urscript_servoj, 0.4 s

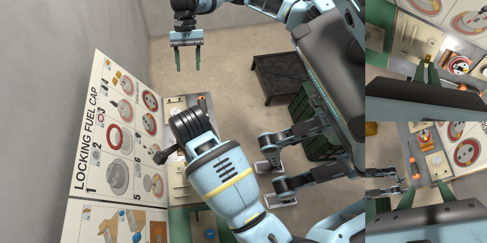R joints 120 62 -71 105 -65 78 -41, 515 -235 126, 6 57 -82, 100 -10 0, 58. L joints 124 24 -80 91 -90 100 76, 544 94 67, -1 0 -100, 16 -99 0, 11. Torso joints 289. Base. Camera 558 311 649, 0 -53 -85, -99 11 -7
servoj([2.0929, 1.0814, -1.2448, 1.8292, -1.1432, 1.3665, -0.7166]) # right
rq_move(122) # right
servoj([2.1599, 0.4190, -1.3959, 1.5881, -1.5711, 1.7458, 1.3315]) # left
rq_move(230) # left
set_torso([0.289])
set_base([0.000, 0.000, 0.0000])

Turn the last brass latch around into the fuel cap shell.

servoj([2.0932, 1.0813, -1.2446, 1.8286, -1.1422, 1.3669, -0.7167]) # right
servoj([2.1750, 0.3323, -1.3887, 1.5063, -1.5730, 1.7565, 0.5954]) # left
rq_move(255) # left
